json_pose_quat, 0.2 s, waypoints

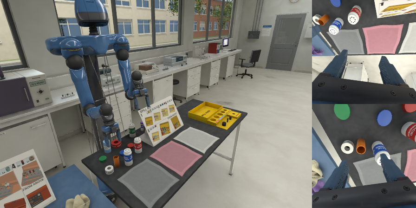R 544 -271 176, 17 -1 -99, 6 100 0, 74. L 549 -4 334, 41 -18 -89, 35 94 -4, 74. Base. Camera 1387 -769 832, -63 67 -39, 74 67 -3
{"right": {"position": [0.544, -0.271, 0.176], "rotation": [0.084, 0.031, 0.996, -0.002], "gripper": 0.074}, "left": {"position": [0.549, -0.004, 0.334], "rotation": [0.222, 0.167, 0.959, -0.057], "gripper": 0.074}, "base": [0.000, 0.000, 0.000]}

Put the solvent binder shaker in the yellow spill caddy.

{"right": {"position": [0.553, -0.263, 0.175], "rotation": [0.088, 0.031, 0.996, -0.003]}, "left": {"position": [0.522, -0.011, 0.333], "rotation": [0.238, 0.207, 0.947, -0.056]}}
